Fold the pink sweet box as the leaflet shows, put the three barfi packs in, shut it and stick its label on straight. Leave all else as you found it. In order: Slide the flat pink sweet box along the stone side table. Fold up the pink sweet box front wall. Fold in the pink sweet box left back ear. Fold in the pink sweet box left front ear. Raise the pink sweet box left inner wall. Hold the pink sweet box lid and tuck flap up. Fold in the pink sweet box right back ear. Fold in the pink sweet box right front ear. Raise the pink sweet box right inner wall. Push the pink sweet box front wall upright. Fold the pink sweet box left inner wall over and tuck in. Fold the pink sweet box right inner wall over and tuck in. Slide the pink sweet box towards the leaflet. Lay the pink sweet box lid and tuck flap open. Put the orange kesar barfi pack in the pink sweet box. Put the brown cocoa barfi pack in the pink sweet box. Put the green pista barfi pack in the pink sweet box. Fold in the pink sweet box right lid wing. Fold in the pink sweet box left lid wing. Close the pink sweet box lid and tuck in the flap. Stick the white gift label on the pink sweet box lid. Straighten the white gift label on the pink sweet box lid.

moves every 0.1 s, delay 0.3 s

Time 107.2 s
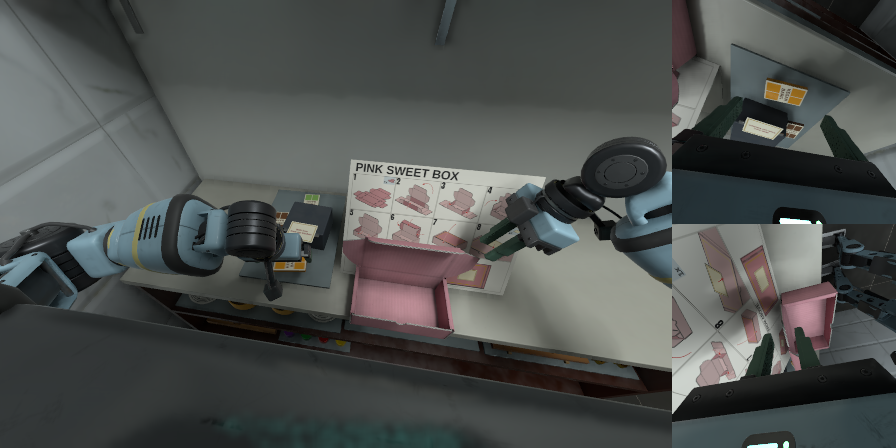C549 R575597319466594506484500401030e631572254 L470617327500593538400500501110e394576300 E509549

hold
hold
L499501500
hold
L500501500
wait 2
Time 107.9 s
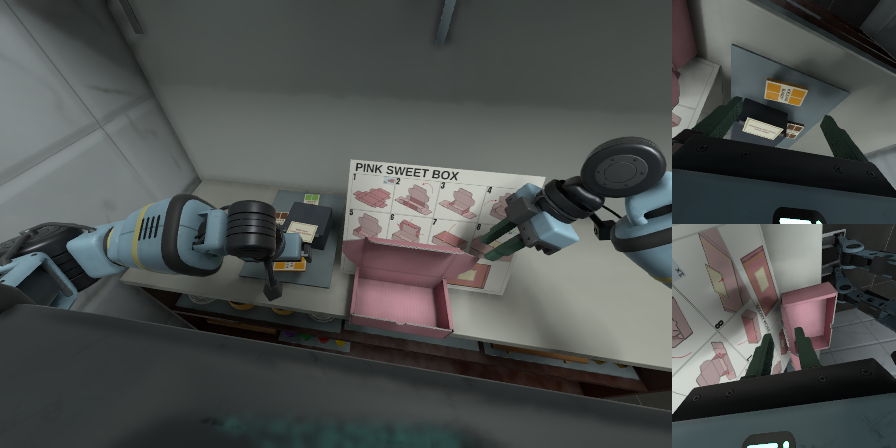C549 R575597319466594506484500401030e631572254 L469618327500593537400500500110e393576300 E509549

L499519512
L498537523
L498541524
L499537522
L499531517e503507498
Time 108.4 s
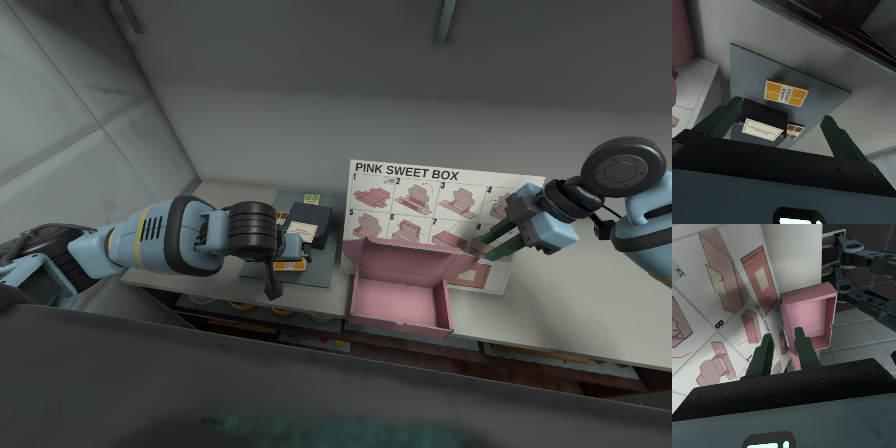C549 R575597319466594506484500401030e631572254 L469623331500593537400500500110e393579299 E509549

L500524511
L500513506
hold
hold
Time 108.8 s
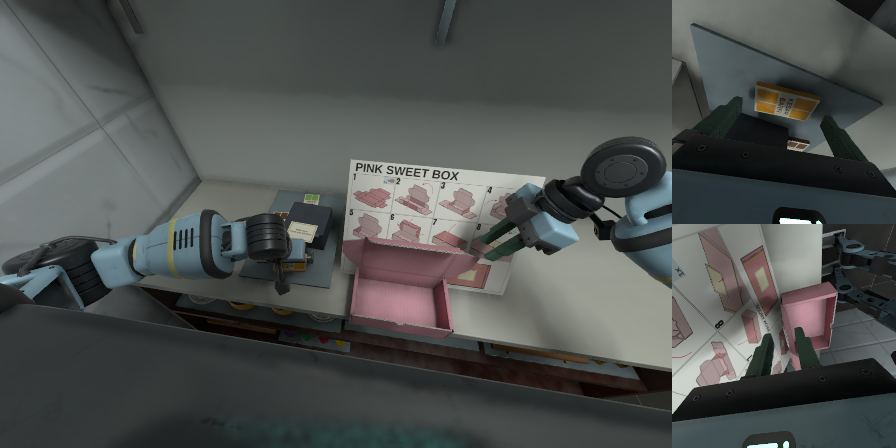C549 R575597319466594506484500401030e631572254 L468637338500593537400500501110e395582297 E509549

hold
hold
L500500500500500500497
hold
L500500500500500500497
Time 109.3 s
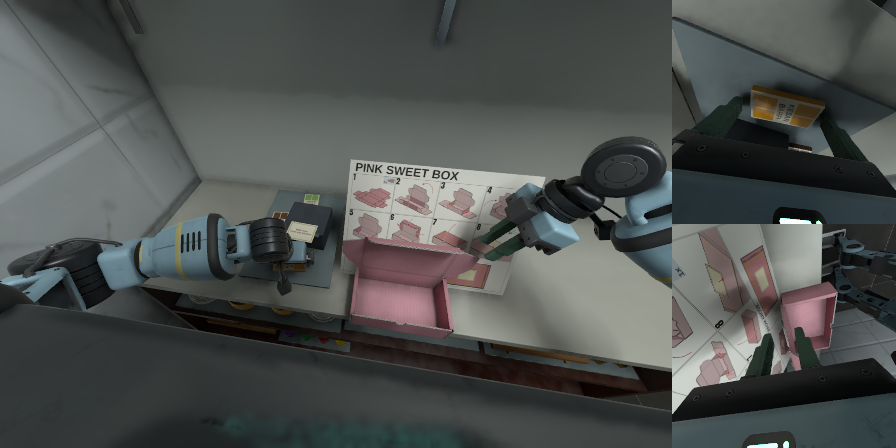C549 R575597319466594506484500401030e631572254 L468641340500593537400500501110e395583297 E509549

hold
L500500500500500500497
hold
L500500500500500500497
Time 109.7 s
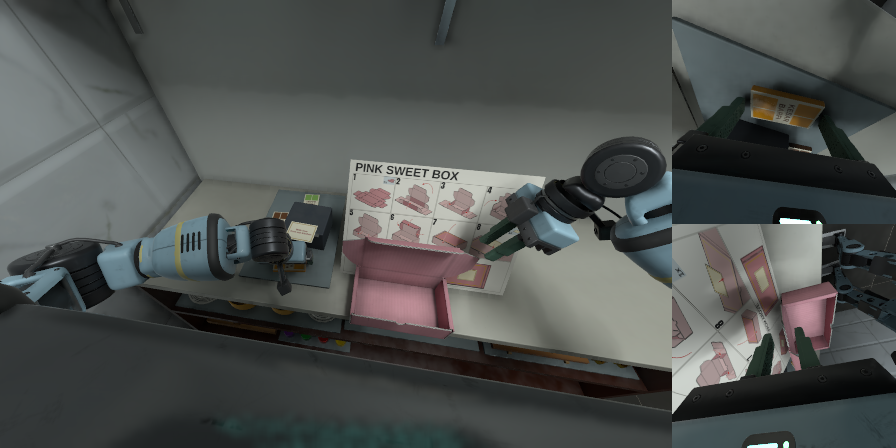C549 R575597319466594506484500401030e631572254 L468641340500593537400500501104e395583297 E509549

hold
L500500500500500500497
hold
L500500500500500500497
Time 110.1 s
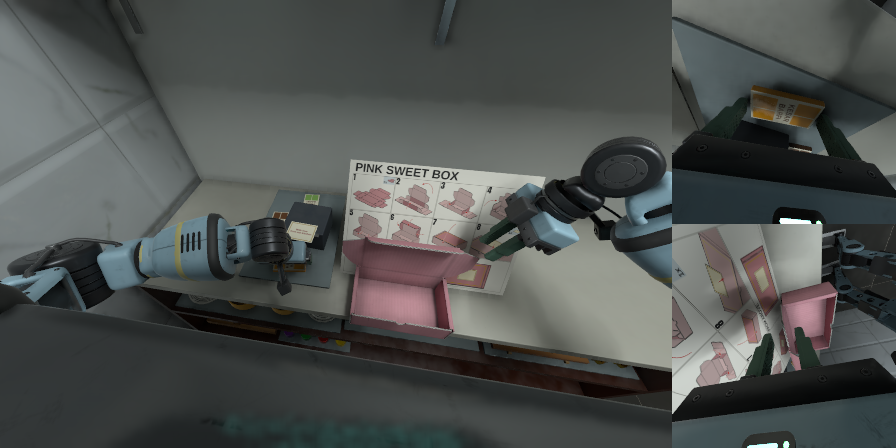C549 R575597319466594506484500401030e631572254 L468641340500593537400500501098e395583297 E509549

hold
L500500500500500500497
hold
L500500500500500500497
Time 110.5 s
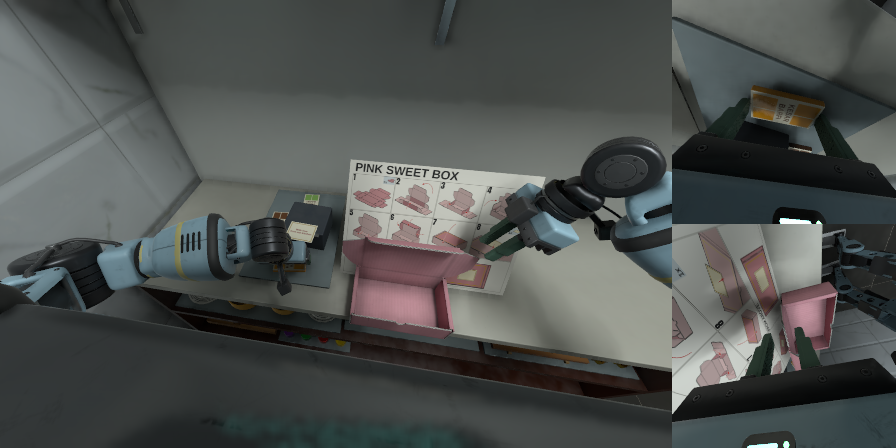C549 R575597319466594506484500401030e631572254 L468641340500593537400500501092e395583297 E509549

hold
L500497499500500500497
L500483493
L500468487
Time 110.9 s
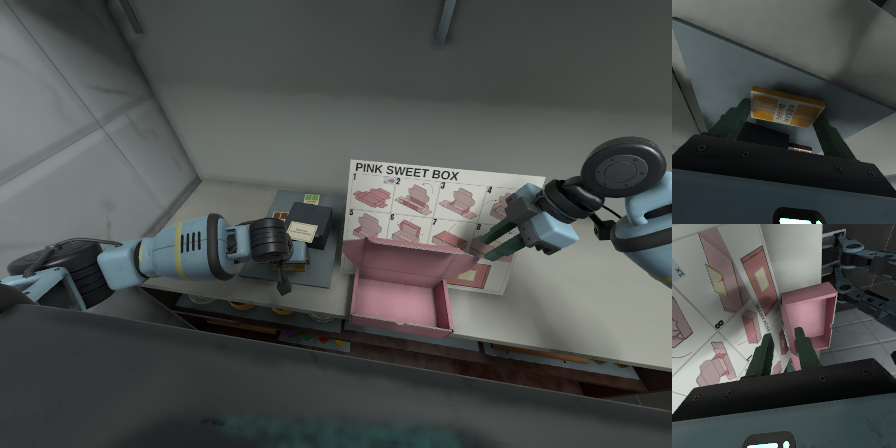C549 R575597319466594506484500401030e631572254 L468641340500593537400500501088e395583297 E509549

L500458483500500500497
L501455481e497484507
L508460478500501500500e503486510
L516470474500503500500
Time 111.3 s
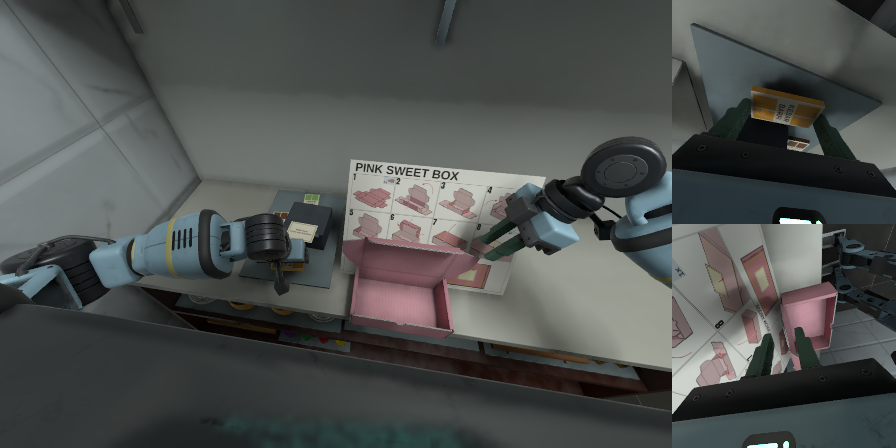C549 R575597319466594506484500401030e631572254 L468631336500593538400500501088e393579298 E509549

L530484471500504501500
L542498470500505501500
L549505475499505500500e548508519
L553507481499504500500e552497521
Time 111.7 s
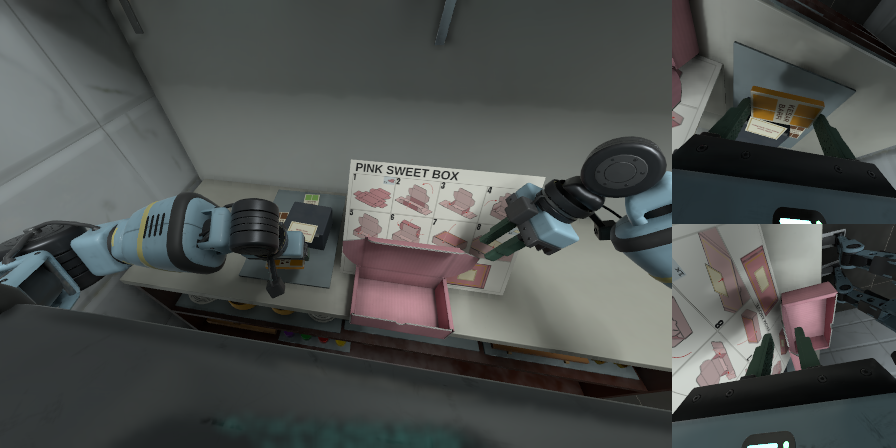C549 R575597319466594506484500401030e631572254 L474615325502593538400500503088e399577303 E509549

L555507489500503500500e555489520
L557508493500503500500e557494514
L556508494500502500500e556502506
L557508494500502499500e556505500
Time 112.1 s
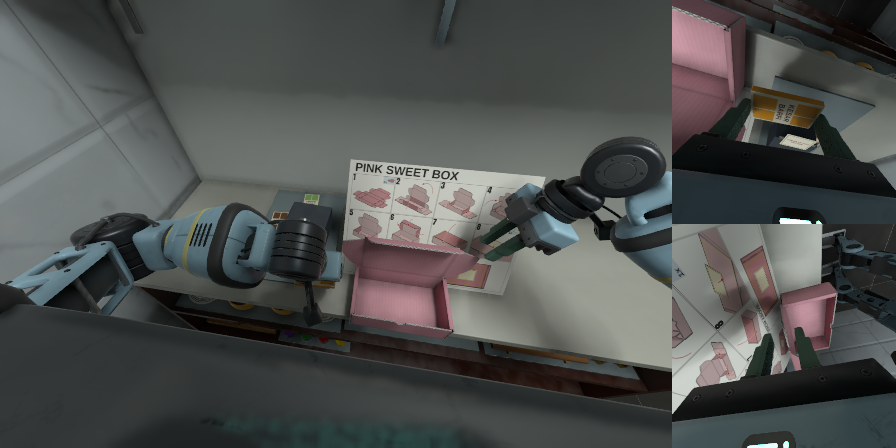C549 R575597319466594506484500401030e631572254 L496618316503593537401500510088e423577312 E509549

L557507495500502499500e554503496
L553507494500503500500e550501492
L532504496e529500494
L511501499
